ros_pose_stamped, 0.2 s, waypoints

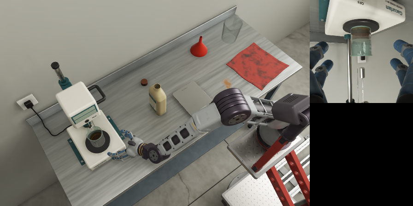R 622 676 160, 75 44 -50, -50 86 1, 110, tips 19 -63 146, 18 63 147, -18 63 147, -18 -63 147. Base. Camera 97 792 1377, 43 -28 -86, -57 -82 -2
pose: {position: {x: 0.6223, y: 0.6762, z: 0.1597}, orientation: {x: -0.224, y: 0.835, z: 0.133, w: 0.484}}
gripper: {position: 0.1098}
thumb: {thumb_x: 0.0186, thumb_y: -0.0633, thumb_z: 0.1465}
index: {index_x: 0.0184, index_y: 0.0625, index_z: 0.1466}
middle: {middle_x: -0.0184, middle_y: 0.0627, middle_z: 0.1469}
ring: {ring_x: -0.0184, ring_y: -0.0627, ring_z: 0.1467}
base: {forward: 0.0000, left: 0.0000, turn_left: 0.000}

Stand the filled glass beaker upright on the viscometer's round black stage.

finished: true
